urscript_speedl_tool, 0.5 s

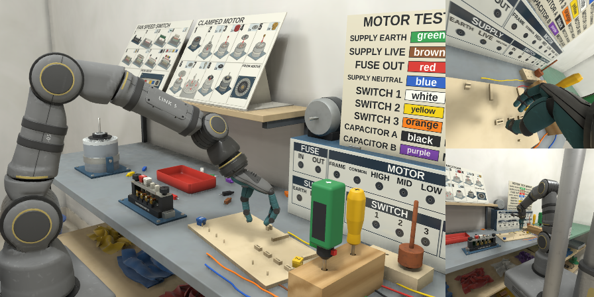R 76 361 867, -1 100 0, 96 1 -27, 26, tips 13 20 105, 20 59 105, 6 58 105. Base. Camera 442, 0 23 97, 100 0 0

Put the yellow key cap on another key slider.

speedl(in_tool([-0.071, 0.142, 0.040, -0.01, 0.00, 0.38]), a=5)
rq_move(174)
set_thumb([0.000, 0.000, 0.000])
set_index([0.000, 0.000, 0.000])
set_middle([0.000, 0.000, 0.000])
set_base([0.000, 0.000, 0.000])
